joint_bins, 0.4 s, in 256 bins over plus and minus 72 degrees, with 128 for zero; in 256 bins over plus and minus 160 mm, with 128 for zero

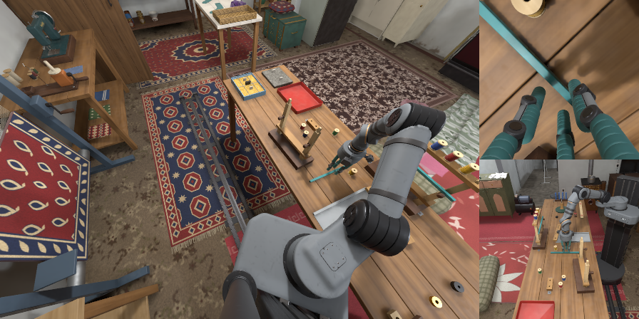R joints 40 -31 60 93 -8 32 -149, 579 -165 41, 0 0 -100, -75 -66 0, 35. Torso joints 835. Base. Camera 5 191 854, 49 17 -86, 32 -95 0

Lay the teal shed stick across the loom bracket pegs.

127 129 135 125 129 124 129 70 128 128 128 128
